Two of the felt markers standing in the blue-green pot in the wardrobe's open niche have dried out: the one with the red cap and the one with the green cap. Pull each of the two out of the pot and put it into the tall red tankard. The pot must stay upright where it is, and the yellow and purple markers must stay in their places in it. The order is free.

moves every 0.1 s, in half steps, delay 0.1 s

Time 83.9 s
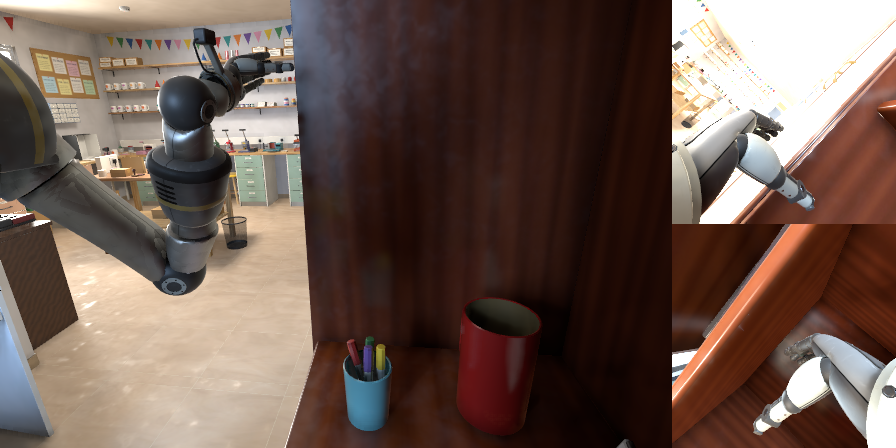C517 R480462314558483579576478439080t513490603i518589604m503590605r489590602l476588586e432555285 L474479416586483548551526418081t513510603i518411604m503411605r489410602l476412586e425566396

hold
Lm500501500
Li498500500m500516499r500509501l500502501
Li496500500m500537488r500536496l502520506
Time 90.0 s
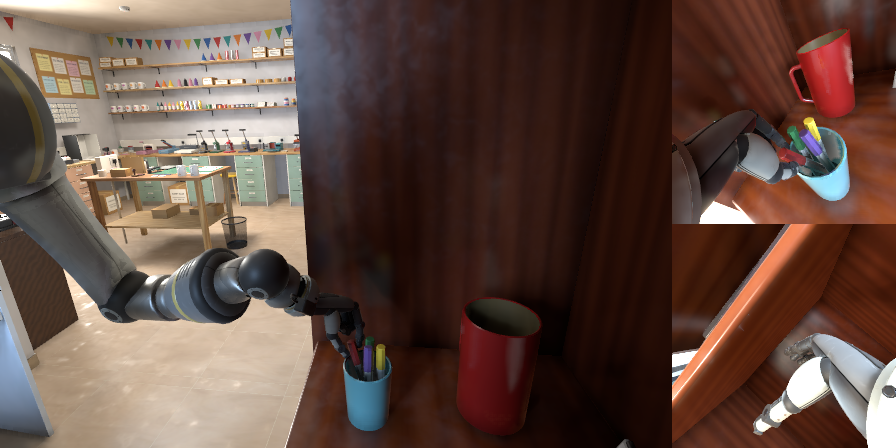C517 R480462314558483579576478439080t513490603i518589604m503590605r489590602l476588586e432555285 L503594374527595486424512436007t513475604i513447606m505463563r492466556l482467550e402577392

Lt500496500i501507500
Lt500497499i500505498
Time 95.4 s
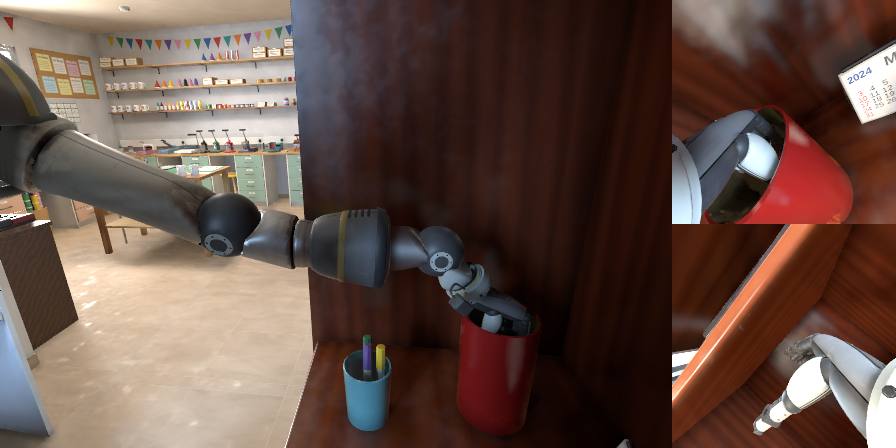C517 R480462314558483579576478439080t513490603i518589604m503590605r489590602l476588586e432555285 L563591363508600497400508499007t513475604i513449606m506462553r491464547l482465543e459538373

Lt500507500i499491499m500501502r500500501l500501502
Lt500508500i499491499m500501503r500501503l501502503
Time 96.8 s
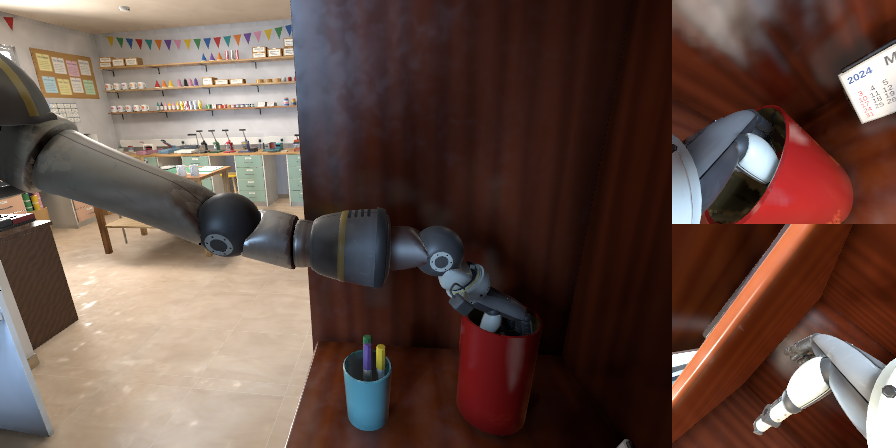C517 R480462314558483579576478439080t513490603i518589604m503590605r489590602l476588586e432555285 L563591364508600497400508499017t513481604i513440605m506463562r491466555l482467550e459538373

L500436500
L500420500
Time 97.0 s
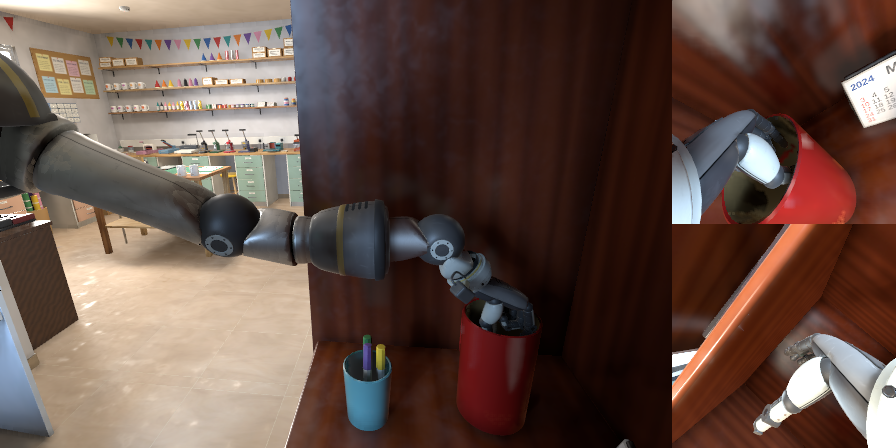C517 R480462314558483579576478439080t513490603i518589604m503590605r489590602l476588586e432555285 L563585364508600497400508499017t513481604i513440605m506463562r491466555l482467550e458539374

L498408501
L491406502
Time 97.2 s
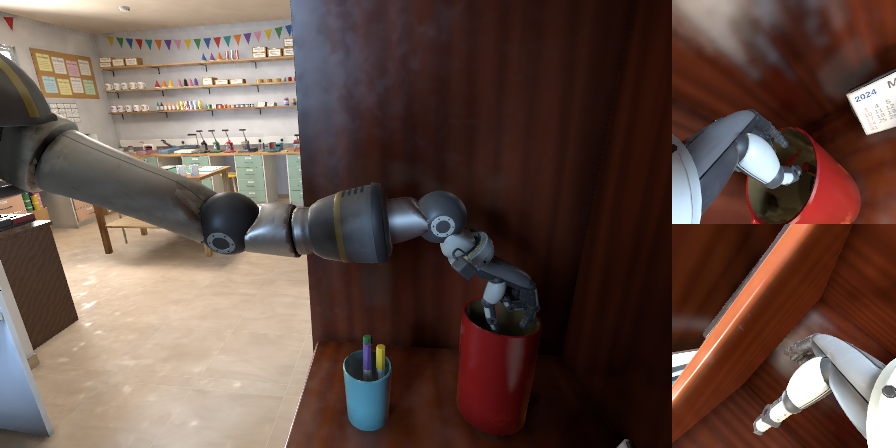C517 R480462314558483579576478439080t513490603i518589604m503590605r489590602l476588586e432555285 L563575364508600497400508499017t513481604i513440605m506463562r491466555l482467550e458539376

L463424506502498496500e480522541
L434448513502498490500
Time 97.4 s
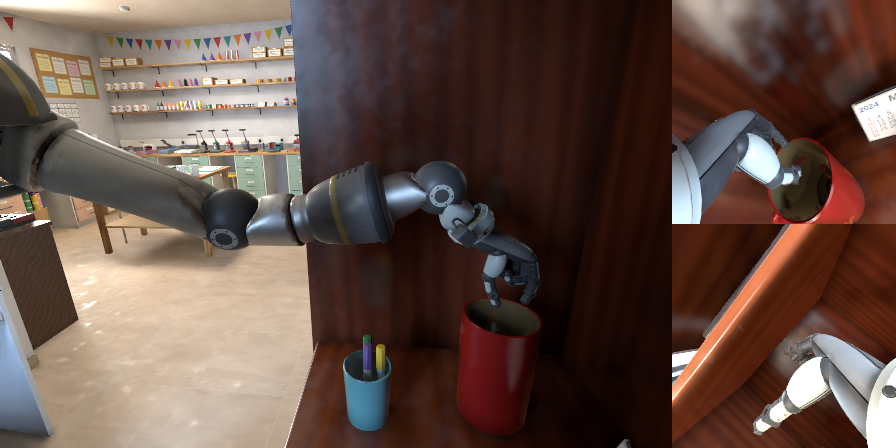C517 R480462314558483579576478439080t513490603i518589604m503590605r489590602l476588586e432555285 L561565364509600497400509499017t513481604i513440605m506463562r491466555l482467550e458538378

L413484516501498489500
L405508516501498489500
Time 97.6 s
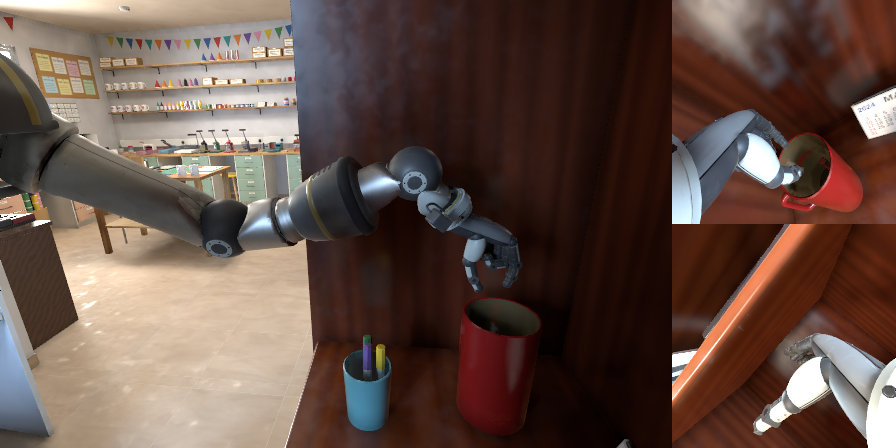C517 R480462314558483579576478439080t513490603i518589604m503590605r489590602l476588586e431555285 L553560366513599498401513498017t513481604i513440605m506463562r491466555l482467550e454543385

L403522516502498490500
L402524519504498489500
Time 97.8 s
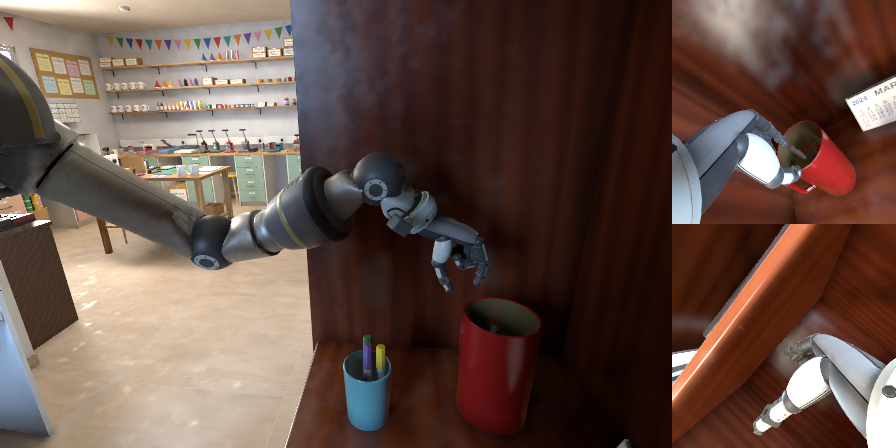C517 R480462314558483579576478439080t513490603i518589604m503590605r489590602l476588586e431555285 L542562367518598499402517498017t513481604i513440605m506463562r491466555l482467550e445552391

L402528519504498489500
L404530518502498490500
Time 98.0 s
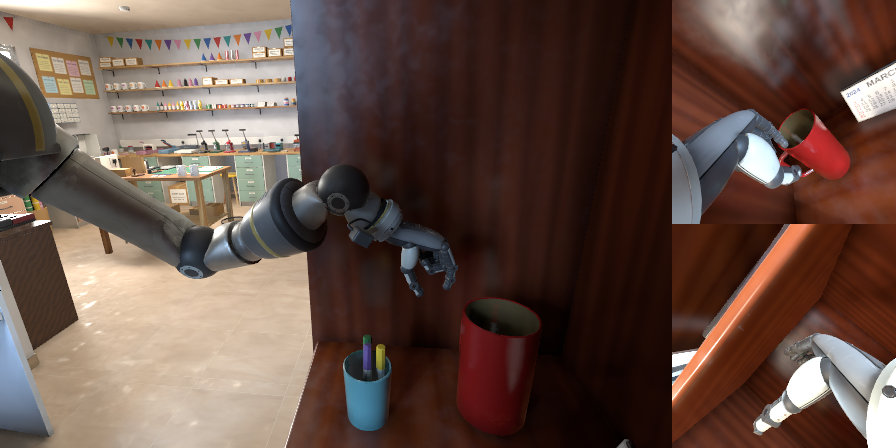C517 R480462314558483579576478439080t513490603i518589604m503590605r489590602l476588586e432555285 L532565369522598500402522497017t513481604i513440605m506463562r491466555l482467550e436558397

L410534515501500492500
L420538515500500494500
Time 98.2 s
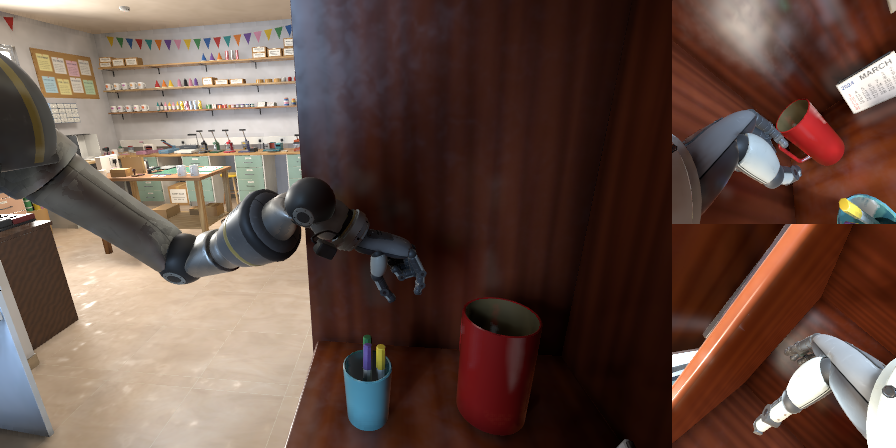C517 R480462314558483579576478439080t513490603i518589604m503590605r489590602l476588586e432555285 L521568371526597501403526496017t513481604i513440605m506463562r491466555l482467550e426563401

L438532512500500497500
L457522509
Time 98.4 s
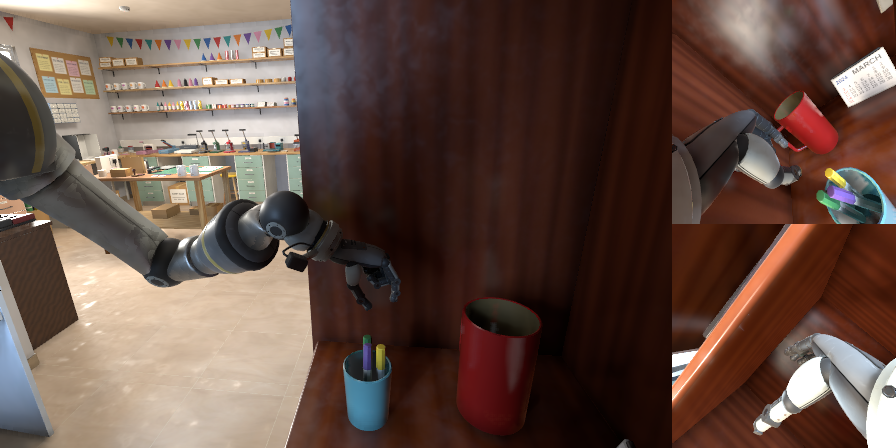C517 R480462314558483579576478439080t513490603i518589604m503590605r489590602l476588586e432555285 L513572373528596501404528497017t513481604i513440605m506463562r491466555l482467550e416566405

L479512503
L494504500500498500500
